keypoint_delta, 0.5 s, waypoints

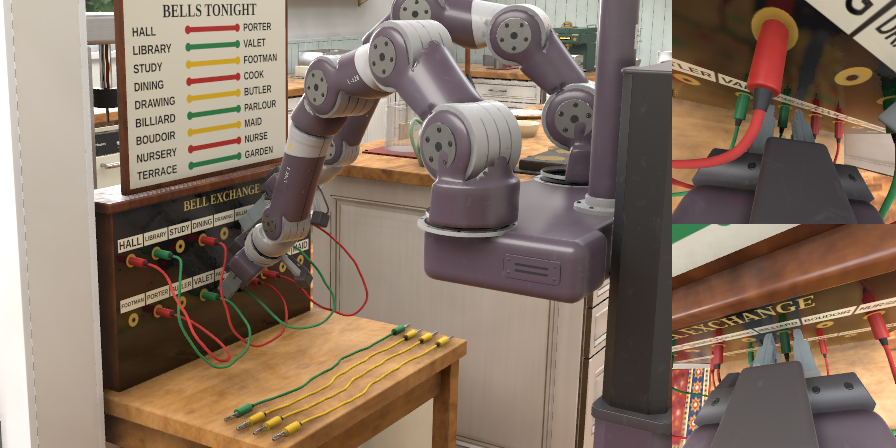R -147 419 1839, -67 67 32, 54 14 83, 27. L -181 520 1785, -46 66 60, 53 -34 78, 27. Base. Camera 646, 0 22 97, 100 -1 0

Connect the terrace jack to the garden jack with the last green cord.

R574465470515504540530501528 L550428434501501501501501501 B499500500
